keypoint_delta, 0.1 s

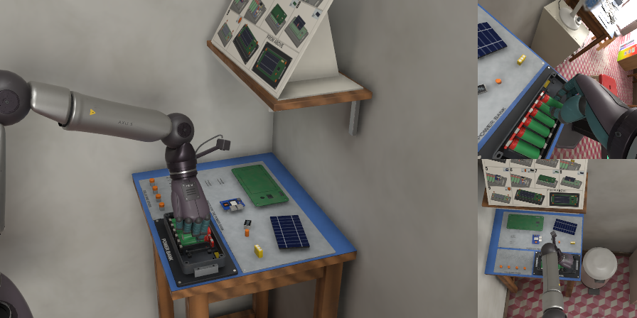R -92 715 1005, -9 97 21, 38 23 -90, 6, tips 15 32 124, 16 60 126, 7 45 63, -10 43 56, -22 42 51. Base. Camera 771, 0 47 89, 100 0 0

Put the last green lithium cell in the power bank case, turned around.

R499504494507502496500499506t501511497i502489497m500500500r500500500l500500501
